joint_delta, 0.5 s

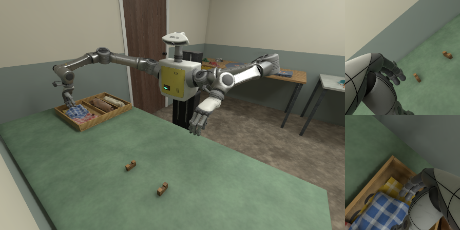R joints 89 74 -102 63 -82 78 -85, 664 -509 885, -1 37 -93, 0 -93 -37, 61, tips 12 12 134, 25 90 135, 7 90 135, -11 90 132. L joints 51 116 -54 134 67 -36 54, 543 442 1023, 20 -2 -98, -97 9 -20, 64, tips 12 -11 134, 25 -91 135, 7 -91 135, -12 -91 131. Torso joints 604. Base. Camera 1074 667 1410, -72 -49 -50, -58 81 3

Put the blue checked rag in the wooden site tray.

R503495476502511481505501t500500500i500500500m500500500r500500500 L500500500500500500500501t500500500i500500500m500500500r500500500 B500500500
